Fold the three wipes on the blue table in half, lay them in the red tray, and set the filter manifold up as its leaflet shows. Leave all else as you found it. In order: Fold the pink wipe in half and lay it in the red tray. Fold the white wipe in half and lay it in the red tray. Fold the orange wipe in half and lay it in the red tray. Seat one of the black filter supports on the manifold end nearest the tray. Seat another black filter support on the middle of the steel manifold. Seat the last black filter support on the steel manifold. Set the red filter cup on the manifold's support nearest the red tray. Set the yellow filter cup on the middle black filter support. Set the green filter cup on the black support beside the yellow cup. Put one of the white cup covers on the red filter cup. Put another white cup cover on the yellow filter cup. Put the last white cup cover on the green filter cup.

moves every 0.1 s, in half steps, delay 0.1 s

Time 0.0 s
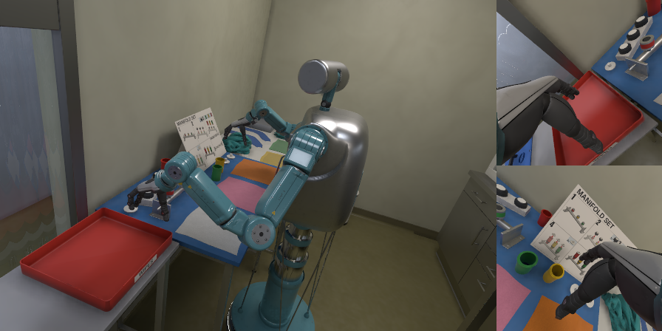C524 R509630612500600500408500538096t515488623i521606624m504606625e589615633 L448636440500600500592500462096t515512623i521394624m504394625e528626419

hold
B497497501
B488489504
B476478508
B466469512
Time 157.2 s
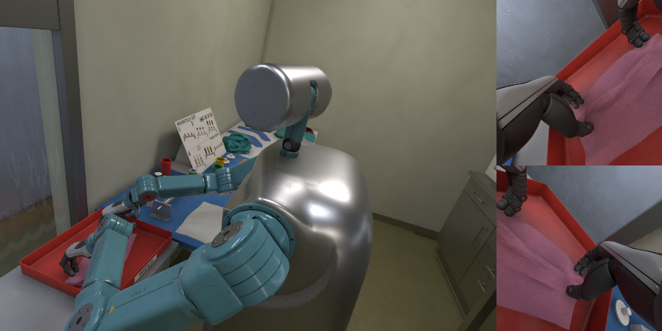C524 R414675456499600500401499512033t515523625i521571625m504571625e505623482 L410675410499600500599501485042t515482624i521425626m504425626e457625336

R506504499t501487499i500511500m500511500 L506504499t500513500i500487499m499486499
R507504500t501479499i500516500m500515500 L508504499t500521500i500483500m499479499
R507504500t501476499i500514500m500514500 L508504499t500525499i500485500m500484500
R507504500t501480499 L508504499t500520498i500492500m500492500
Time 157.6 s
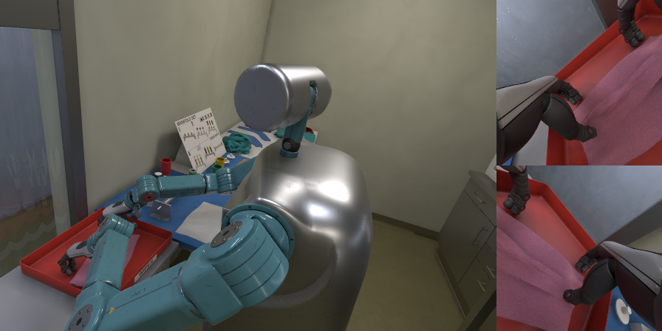C524 R415675456500600500401499512070t516502624i521587626m504587626e506623483 L412675410499600500599501485083t515504624i521406625m504405625e457625335

R507504500 L507504497t500513498
R507502500t500494499 L507502497m500501500
R507500500t500499500 L506500499t500501499e498496496
R507500500t499502500 L507500500t500497500e497496498
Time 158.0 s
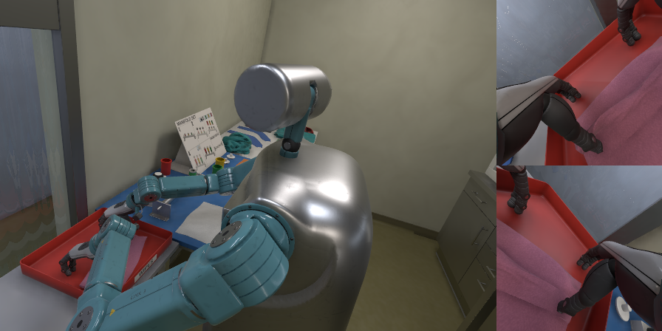C524 R416675456500600500401500512080t516494623i521589626m504589625e507624483 L413676410499600500599501485092t515512622i521405625m504405625e457625335

R506500499t499505500 L507500500t500495501m500501501
R506502499t499506500 L507500497t500492502
R506502499t499506501 L507500497t501492502
R506500499t500506501 L506502499t501493501
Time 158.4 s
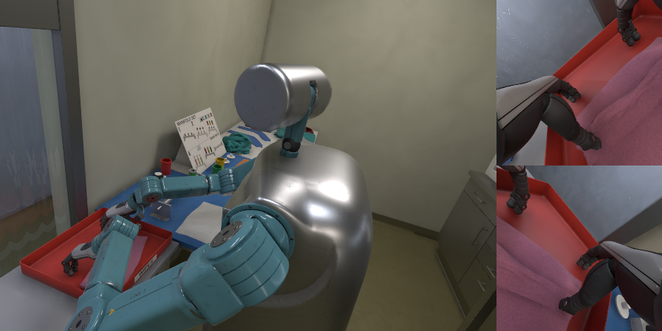C524 R417675455500600500401500512075t515500623i521589626m504589625e508624484 L415675410499600500599501485085t515505624i521405625m504405626e457626334

R506500499t500505501 L506502499t500494501
R504502501t500505500 Lt500495501
Rt500504500 Lm500500499
Lt500496500
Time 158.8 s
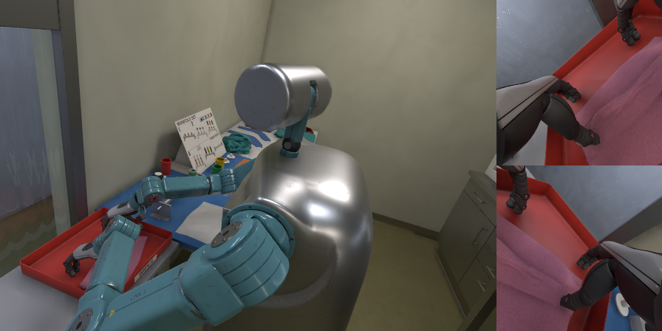C524 R418675455500600500401500512070t515504624i521589626m504589625e509624484 L416675410500600500599500485080t515501625i521405625m504406625e457626334

Rt500503500
hold
Lt500498500
R497498500t500502501 L497498500t500499500
R497490500t500501501 L497492500
R498484499 L499486502t500500501
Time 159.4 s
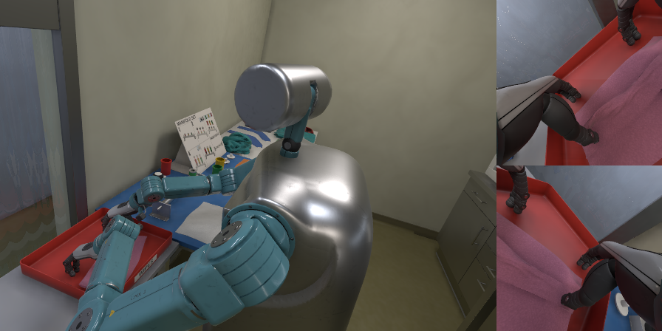C524 R418675455500600500401500512068t515506624i521589626m504589625e508624484 L415675410500600500599500485078t515499624i521405625m504405625e457626334

R500482500t500499500 L500482500t500502500
R500486500 L500484500
Rt500498500
R500498500 Lt500501500
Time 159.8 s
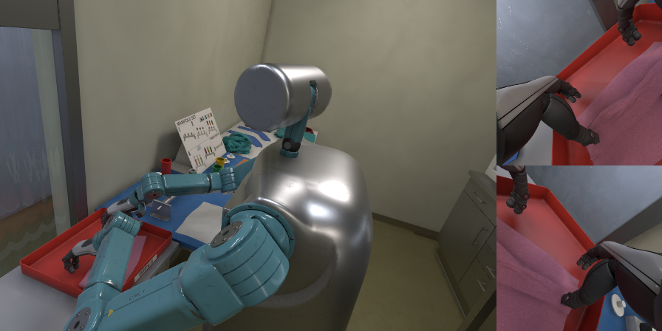C524 R418672455499600500401499512069t515505625i521589626m504589625e508623485 L415672410499600500599501485080t515501624i521405625m504405625e457625333

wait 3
Rt500501500i500498500m500497500 L503500500t500497500i500503500m500503500
R503500500t500507500i500492500m500492500 L504500498t500492500i500509500m500509500
R506500499t500511500i500489500m500488500 L506500499t500489500i500513500m500513501
R507500497t500510500i500489500m500488500 L507500497500498500500t500489500i500513500m500512501
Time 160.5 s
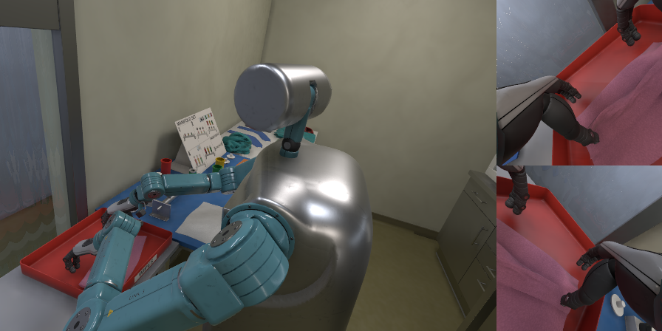C524 R419672455499600500401499512058t515510625i521582626m504582626e509623485 L416672409499600500599501485066t515495625i521413625m504413625e457625333

R507500497t500510500i500488500m500488500 L508500499t500489500i500512500m500512500
R508500499t500509500i500489500m500494500 L508500499500498500500t500490500i500512500m500512500
R508500499498498499500t500510500i500494500m500494500 L508500499500498500500t500490500i500505500m500506500
R507500497t500501499i500497499m500498499 L508500499500498500500t500491500i500505500m500505500
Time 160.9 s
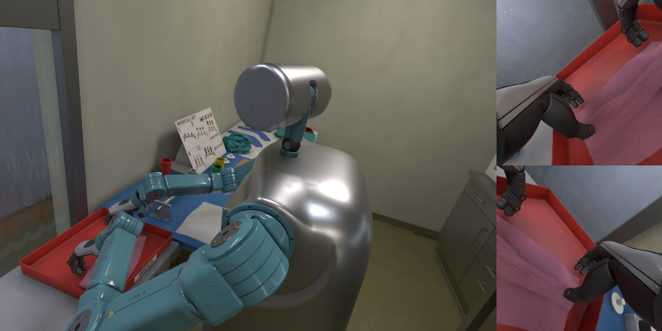C524 R420672455500600500401500512037t515520625i521570626m504572626e510624486 L417672409499600500599501486042t515484625i521427625m504426625e457626333

R507500497t501511497i500491498m500493498 L510500497498498499500t500498499i500503499
R507500497t500503500i500499500m500498500 L510500497498496499500t501489497i499511498m500507498
R508500499501500498500t500511498i500494499m500497499 L510500497t501500500i499500500m500501500
R508500499t499497501i500504501m500502501 L508500499t501489498i500505499m500503499
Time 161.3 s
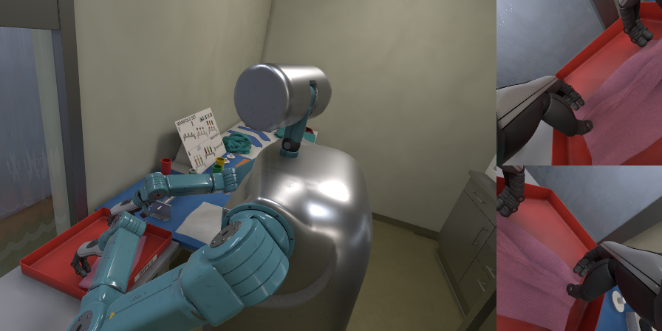C524 R422672454500600500401500511024t516527624i521565625m504567625e511624486 L419672409500600500599500488027t515475623i521434624m504431625e458626333

R507500497t499497501 L507500497500498500500t499503501i501496501m500498501
R507500497 L507500497
R506500499500498500500 L506500499501498498500
R506500499 L504500498t500502501
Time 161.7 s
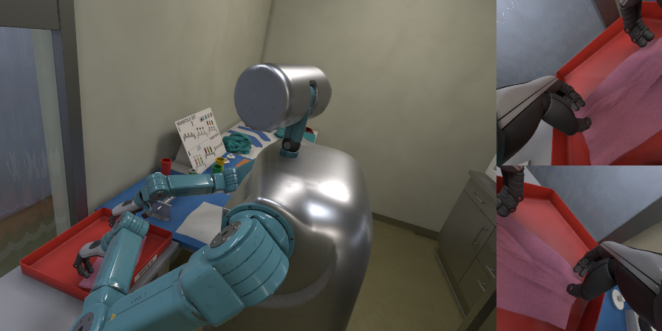C524 R423672454501600500401501511028t515525624i521568625m504569625e511624487 L421672408500600500599500489030t515475624i521431625m504430625e459627333

L503500500
hold
hold
R500504500 L500502500
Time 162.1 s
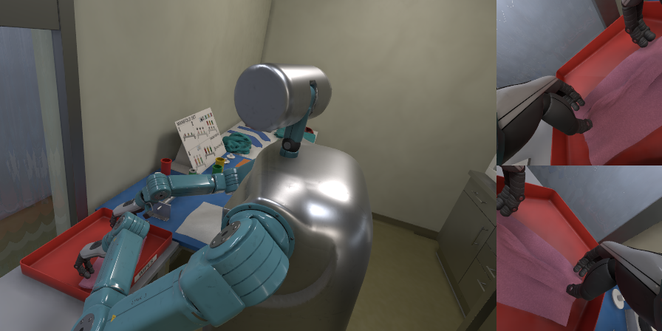C524 R424672454501600500401501510029t515525625i521568625m504569625e512624487 L421672408500600500599500490031t515476625i521430625m504430625e459627332

R500506500498500499500e498496503 L500506500
R501510498 L500510500
R500510500 L502512501
R501512498 L502512501
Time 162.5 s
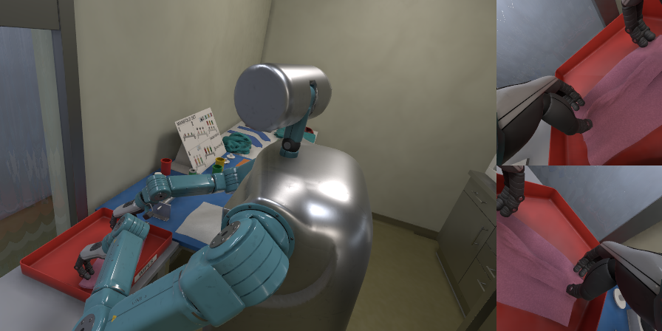C524 R424673454501600500401501510029t515525625i521568625m504569625e512624487 L421674408500600500599500489031t515476625i521430625m504430625e459628332

R501512498 L501510498
R500510500501500498500 L501510498
R502508501 L501508498499500502500
L500506500
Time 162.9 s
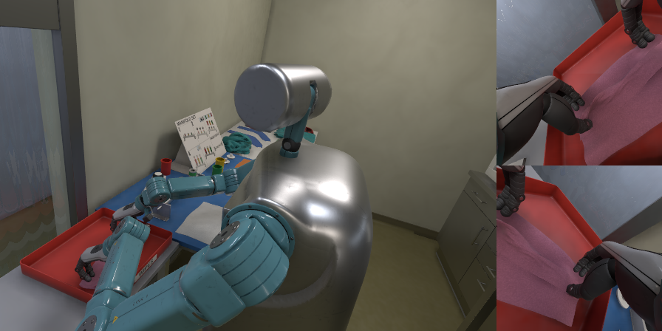C524 R424675454502600500401502510028t515525625i521568625m504569625e512625487 L422675408500600500599500489031t515476625i521430625m504430625e460628333

Rt501500500
Rt501500500
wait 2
R503504500t501494500i500506500m500505500 L504506498t500506499i500494500m500494500
R506504499t501490500i500507500m500509500 L507506497t500509499i500493500m500490500
R510504500t500489500m500509500 L508504499t500511500i500493500m501490500
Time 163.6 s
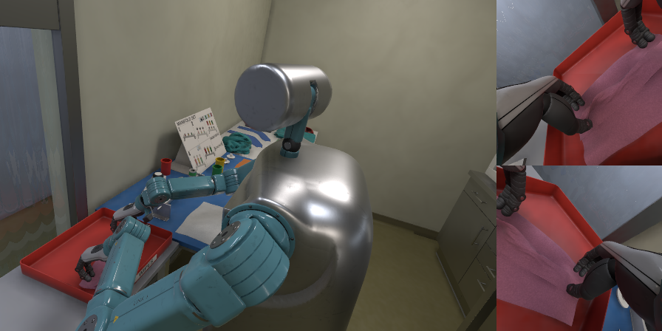C524 R424675454502600500401502510032t515524624i521571625m504570625e512625487 L422675408500600500599500489034t515477624i522428625m504428625e460628332

R510502500t500491499i500504500m500508500 L508504499t500509500m501491500
L506504499t500506500i499496500
Rt500499500 Lt500504500
Rt500505501i500498500 Lt500499500i499500500
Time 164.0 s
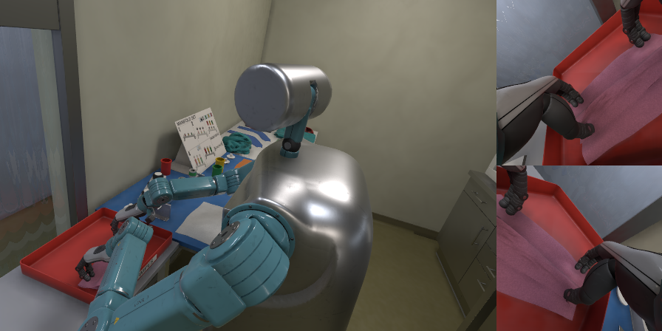C524 R426675453502600500401502510048t515514624i521576625m504578625e513625487 L423675408500600500599500489050t515486624i521422625m505420625e461629332

Rt501518498i500490498m500496500 Lt501485499i500509499m499504500
Rt502529494i500482496m500491499 Lt502473495i500516497m499508499
Rt502531491i499480495m500488498 Lt503467491i500520495m500511498
R500502500t501516496i500489498 Lt502479494i500514497m500510499
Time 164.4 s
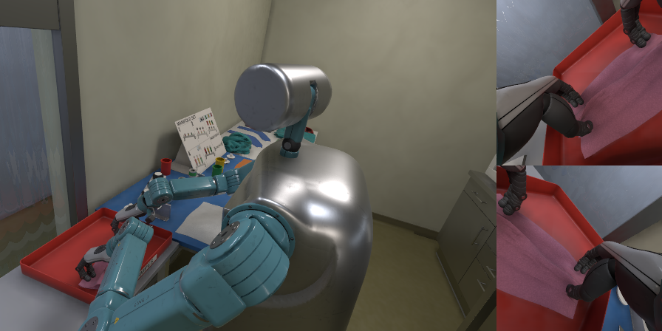C524 R426675454502600500401502510018t517534621i521563623m504573624e513625487 L423676408500600500599500489025t516468622i521433623m504424624e461629332

Rt500501501i500498501m500495500 Lt500496500i500504500
Rt499495503i500500501 Lt499506504i500499502m500503501
Rt499494503i500500501m500499502 Lt499507504i500498502m500502501
Rt499495502 Lt499507503i500498502
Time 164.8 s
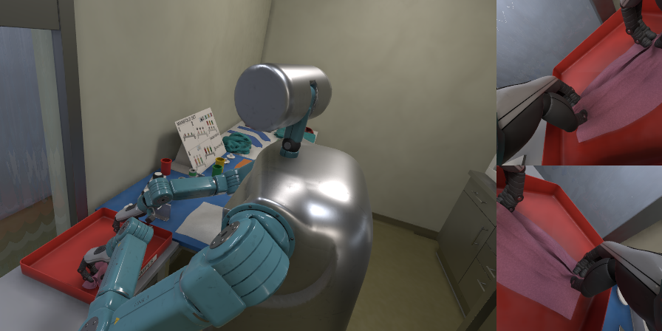C524 R426676453502600500401502510009t516539621i521560623m504566623e513625487 L423676408500600500599500489009t517460620i521440623m504432624e461629332

Rt499496502i500501501
Lt499504502i500499501m500501501
Rt500498501i500501501 Li500498501
Rm500499501 Lt500503501
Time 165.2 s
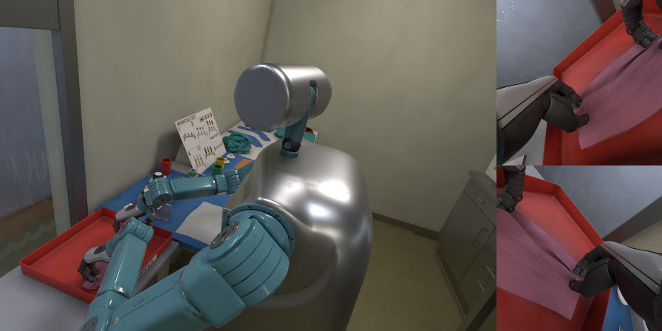C524 R426675453502600500401502510014t515534624i521561624m504565625e513625487 L423675408499600500599501489015t516466623i521438625m504433625e461629332

Rt500498500 Li500499500m500501500
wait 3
Li500499501
Lt500502501
hold
Rt500493501i500507501m500506500 L501504498t499509501i500493501m500495501
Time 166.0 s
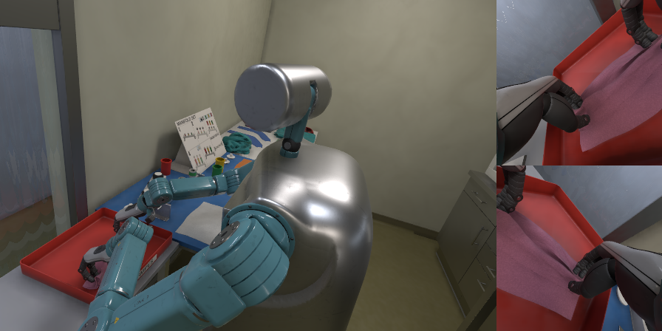C524 R426675453502600500401502510016t515532624i521561625m504564625e513625487 L423675408499600500599500489017t515467624i521438625m504433625e461629332

R503502500t500481502i501519502m500517501 L503504500t499520501i500481501m500485501
R504502501t500474501i500526501m500524501 L504504498t500527501i500474501m500478501
R504504501t500479500i500524500m500522500 L506506499t500525500i500476499m500480500
Ri500519498m500516499 Lt501520499i500482498m500485499
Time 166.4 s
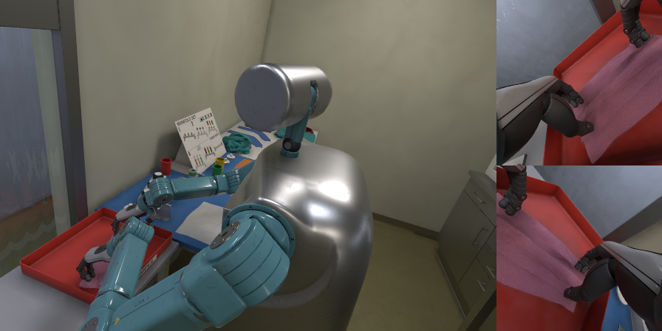C524 R427675453501600500400501510064t515507625i521587626m504587625e514625488 L424675408499600500599501489064t515492625i521412626m504414625e461629332

R503504502i500512498m500511499 L503506500t501514498i501488498m500489499
R504504501i500504499 Lt501510498i500498499
Ri500497500 L504504501i500503501m500494500
R503502500i500495501 L503504500t500499500i500506501m500498500
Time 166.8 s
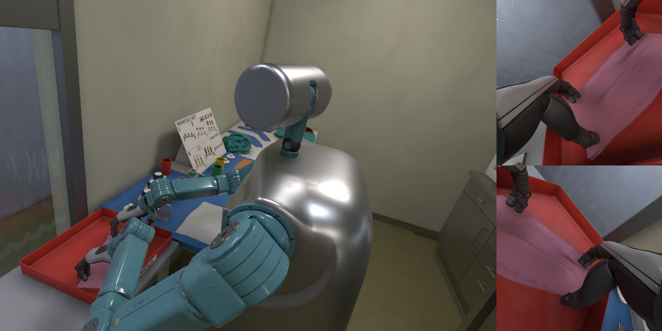C524 R427675453501600500401501510074t515505625i521593625m504594624e514625488 L425675408500600500599500490081t516502623i521407625m504407624e461629332

R503502502m500501501 L503502500t500481502i500513501m500507501
R504502501m500500501 L503502500t501467500i500520500m500513500
Ri500498500m500498501 L506504499t502463497i499522499m500515500
R504502501m500497501 Lt501476496i500515498m500512499
